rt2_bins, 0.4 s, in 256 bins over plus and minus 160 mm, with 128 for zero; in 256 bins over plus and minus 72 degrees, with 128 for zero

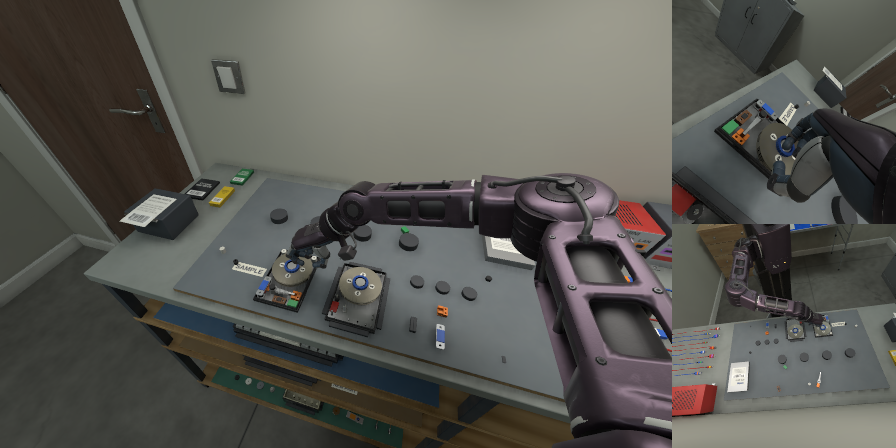R 508 34 905, -2 2 -100, 26 97 2, 8, tips 15 24 91, 15 54 92, 5 37 62, -8 34 55, -18 33 50. Base. Camera 134 -7 1370, 73 -3 -68, -5 -100 0

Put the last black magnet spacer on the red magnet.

0 128 128 128 128 128 128 228 128 128 128 128 128 128 128 128 128 128 128 128 128 128 128 151 91 144
